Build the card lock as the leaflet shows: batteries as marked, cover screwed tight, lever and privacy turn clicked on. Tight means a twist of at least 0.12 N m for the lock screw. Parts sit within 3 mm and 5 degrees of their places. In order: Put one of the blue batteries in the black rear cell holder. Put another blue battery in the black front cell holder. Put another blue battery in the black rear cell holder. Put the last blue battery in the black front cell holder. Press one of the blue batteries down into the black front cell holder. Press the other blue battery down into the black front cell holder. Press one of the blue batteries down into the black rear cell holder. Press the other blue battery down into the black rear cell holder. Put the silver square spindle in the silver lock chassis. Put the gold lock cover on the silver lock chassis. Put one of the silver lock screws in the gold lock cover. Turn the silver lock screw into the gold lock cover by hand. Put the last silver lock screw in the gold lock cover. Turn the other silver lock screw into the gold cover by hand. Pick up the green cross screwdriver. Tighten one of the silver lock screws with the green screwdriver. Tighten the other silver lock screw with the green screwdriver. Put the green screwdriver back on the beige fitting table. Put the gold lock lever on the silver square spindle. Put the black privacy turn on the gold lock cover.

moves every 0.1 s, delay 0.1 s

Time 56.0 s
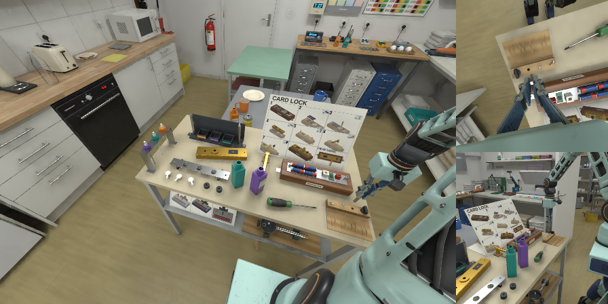C547 R620639328500600500405500532007e573515279

R479491547
R477500552500501500500
R476502553
R479503544
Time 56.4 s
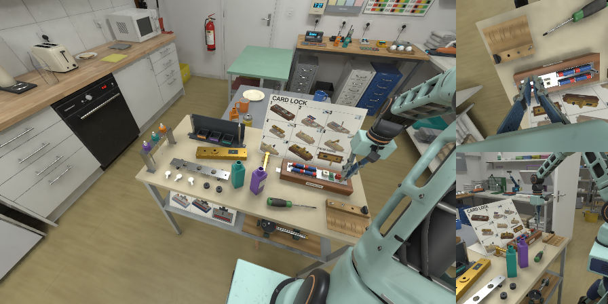C547 R612635346500600499405500532007e570517286

R487503529
R494503516
R498501506
hold
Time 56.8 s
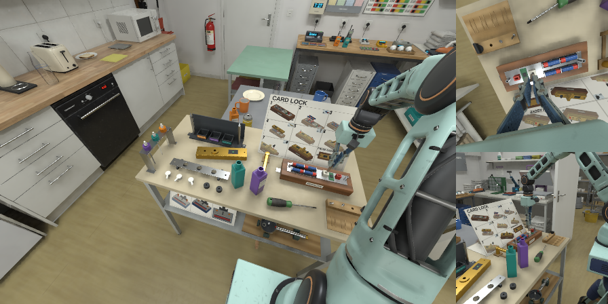C547 R606636360500600500405500533007e569522294

hold
hold
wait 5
R500503501
R501505503
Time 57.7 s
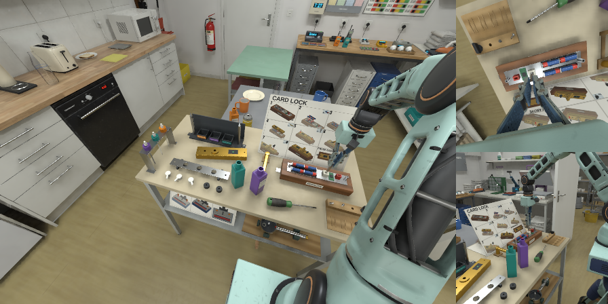C547 R606636361500600500405500533007e569522294

R501509503
R501511503
R501513501
R501517501
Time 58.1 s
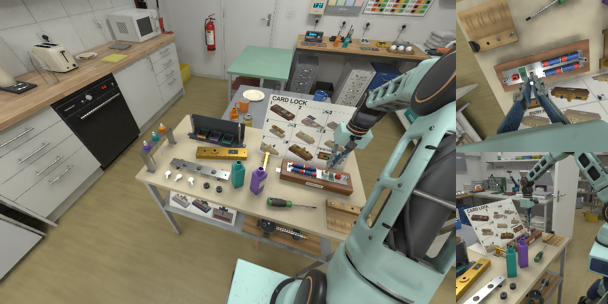C547 R606639362500600500405500533007e570524296

R500521500500499500500
R499522499
R499518498
hold
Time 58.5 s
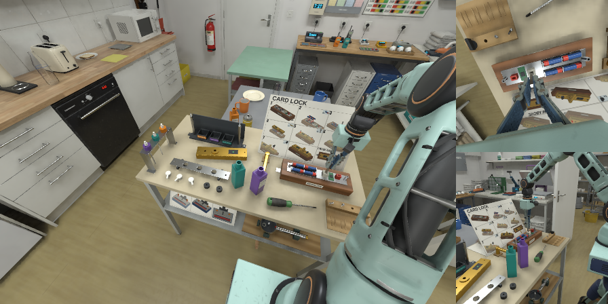C547 R607641363501600501405500532007e571525298

hold
hold
R499506499
R499503499500500500500
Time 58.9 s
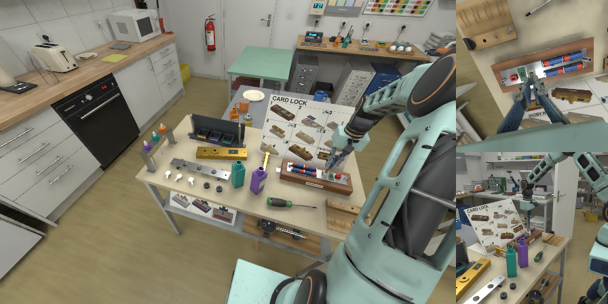C547 R607642363501600501405500532007e571525298

R499500497503500499500
R498498496505500499500
R498500496505500499500
R499503498503500499500
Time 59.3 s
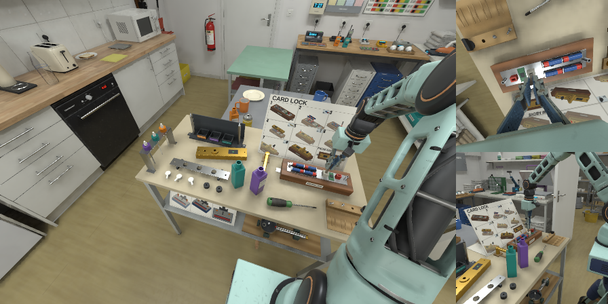C547 R606642361502600506405500532007e569523294

R500505499
R501504500
R500503500
R500501500501500500500
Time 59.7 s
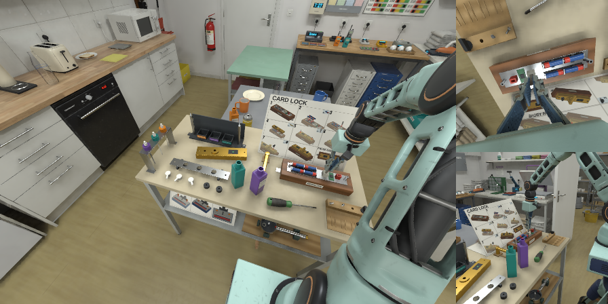C547 R606644361503600508405500532007e569522293

hold
hold
R500501500
R500504500
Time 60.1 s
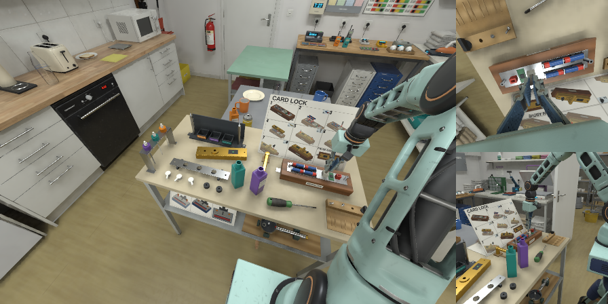C547 R606644361503600509405500532007e569522293

R500507500
R500509500
R500508500
R500505500
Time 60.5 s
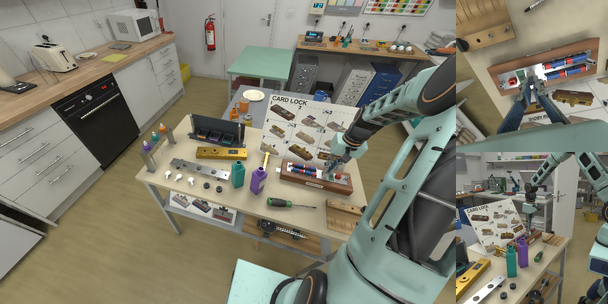C547 R606647361503600509405500532007e570523294

hold
hold
R500503500500500500540
R500503500500500500540
R500503500500500500540
